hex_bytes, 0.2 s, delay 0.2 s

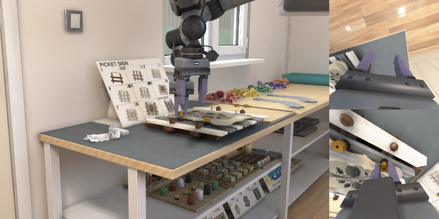R 66 277 1412, 0 100 -1, -100 0 2, 24. L 81 173 1075, 0 100 0, -91 0 -40, 60. Base. Camera 354, 0 19 98, 100 0 0

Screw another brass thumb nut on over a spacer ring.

8117FF7F6800800800A2E8008008008008008005C9800800800
